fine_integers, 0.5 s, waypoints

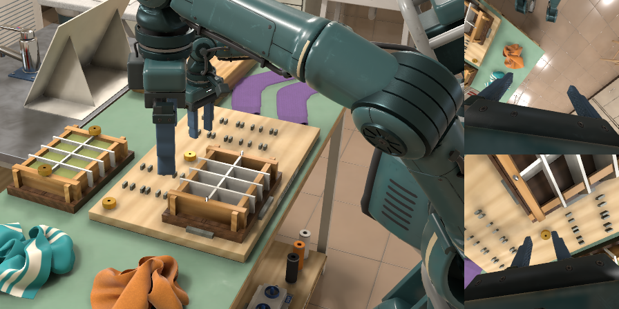R 418 -498 119, -1 1 -100, 68 73 0, 39. L 469 117 447, 0 0 -100, 0 100 0, 110. Base. Camera 438 844 867, -6 -85 -52, -100 5 3
41751,-49767,11926,-11415,-29145,-61,3919,46884,11740,44678,4,31405,0,11000,0,0,0

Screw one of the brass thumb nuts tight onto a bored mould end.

44264,-51418,6924,-12545,-28760,-14,3919,46888,11740,44674,2,31414,-3,11000,24,-37,-5
